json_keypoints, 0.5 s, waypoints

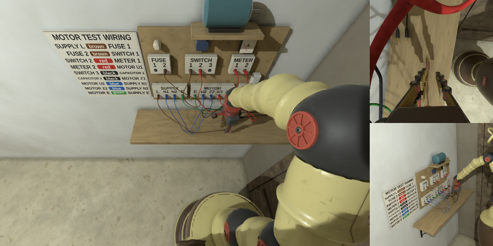R 501 -61 64, 15 -11 -98, -98 -14 -13, 25. Base. Camera 49 187 743, 59 -2 -81, -4 -100 0
{"arm": {"points": [482.9, -47.8, 181.6, 522.5, -57.6, 66.5, 478.6, -63.9, 60.7]}, "base": [0.0, 0.0, 0.000]}

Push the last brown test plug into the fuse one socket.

{"arm": {"points": [495.8, -52.3, 174.0, 536.0, -63.9, 59.3, 492.1, -69.5, 53.2]}, "base": [0.1, 0.0, 0.000]}
